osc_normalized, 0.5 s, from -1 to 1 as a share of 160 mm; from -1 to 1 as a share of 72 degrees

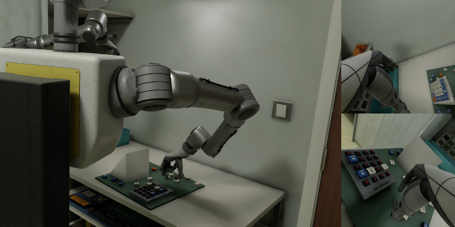R 609 -146 49, -1 0 -100, -3 100 0, 14, tips 16 30 122, 18 72 124, 7 47 80, -11 43 71. L 590 159 494, 0 0 -100, -100 0 0, 104, tips 9 10 133, 25 -112 135, 6 -113 135, -11 -113 131. Base. Camera -667 -537 621, 93 30 -20, 32 -94 7

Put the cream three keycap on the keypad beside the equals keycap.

[0.267, -0.066, -0.125, -0.002, 0.008, -0.260, 0.73, 0.000, 0.000, 0.000, 0.000, 0.000, 0.000, 0.000, 0.000, 0.000, 0.000, 0.000, 0.000, 0.000, 0.000, 0.000, 0.000, 0.000, 0.000, -1.00, 0.000, 0.000, 0.000, 0.000, 0.000, 0.000, 0.000, 0.000, 0.000, 0.000, 0.000, 0.000, 0.000, 0.000, 0.000]
